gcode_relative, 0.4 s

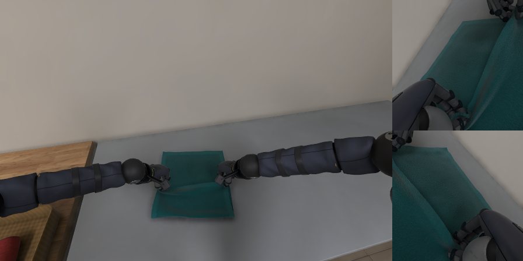R 560 -115 830, -6 -3 -100, 90 44 -7, 1, tips 17 40 125, 21 57 126, 4 56 125, -12 49 122, -28 51 109. L 542 132 830, -6 3 -100, -90 43 7, 0, tips 16 -43 123, 22 -57 125, 4 -56 125, -13 -52 122, -28 -54 109. Base. Head 0 40. Camera 135 0 1464, 77 0 -64, 0 -100 0

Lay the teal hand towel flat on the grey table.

T1 G91 G1 X1.0 Y-2.7 Z-0.1 A0.0 B0.0 C0.0 S18.6
T1 M100 (thumb) -2.0 -30.3 6.2
T1 M100 (index) 1.4 21.4 3.7
T1 M100 (middle) -0.3 14.5 2.7
T1 M100 (ring) 0.0 12.7 -0.1
T1 M100 (little) -0.4 13.0 -0.1
T2 G91 G1 X2.8 Y3.3 Z0.5 A0.0 B0.0 C0.0 S19.9
T2 M100 (thumb) -2.0 28.0 6.6
T2 M100 (index) 0.5 -18.5 3.1
T2 M100 (middle) -0.3 -13.2 2.5
T2 M100 (ring) 1.0 -10.1 -1.0
T2 M100 (little) -0.4 -11.5 0.0
